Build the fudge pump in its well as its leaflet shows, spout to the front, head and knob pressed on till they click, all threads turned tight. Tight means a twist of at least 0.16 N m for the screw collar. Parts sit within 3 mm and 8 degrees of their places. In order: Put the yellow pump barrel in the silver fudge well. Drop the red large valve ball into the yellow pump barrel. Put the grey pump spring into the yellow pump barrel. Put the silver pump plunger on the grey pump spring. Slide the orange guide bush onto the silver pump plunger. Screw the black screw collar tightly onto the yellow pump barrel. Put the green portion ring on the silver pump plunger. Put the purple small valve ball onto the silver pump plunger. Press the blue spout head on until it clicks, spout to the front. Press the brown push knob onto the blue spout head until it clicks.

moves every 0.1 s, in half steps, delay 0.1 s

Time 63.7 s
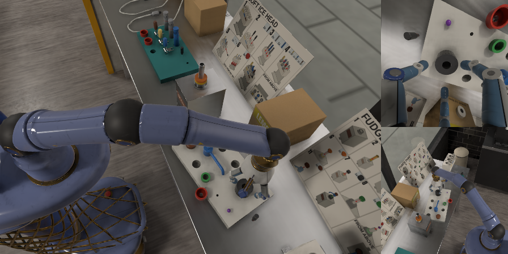C558 R550692318499600500459500591073t500455646i538522647m462522646e472611320

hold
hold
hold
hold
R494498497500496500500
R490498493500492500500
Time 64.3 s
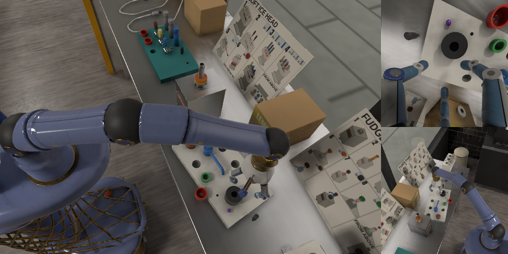C558 R550692318500600500459500591073t500455646i538522647m462522646e471611321

R481496488500484500500
R473498482501478499500
R465498478501472499500
R464502477499472499500
R471510481500478500500
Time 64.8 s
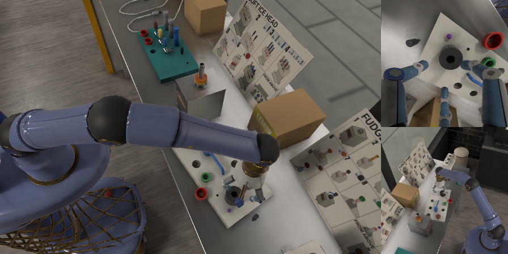C558 R543692313501600500442500581073t500455646i538522647m462522646e467604316

R481518488500486500500
R493528493
R497534500
R500528500
R499518499
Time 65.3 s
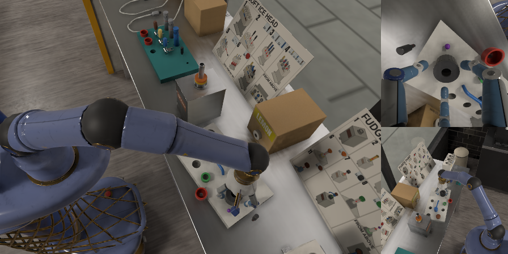C558 R540699311501600500435500576073t500455646i538522647m462522646e465602314

hold
hold
hold
Rt500505500i496497500m504497500
hold
Rt500505500i496498500
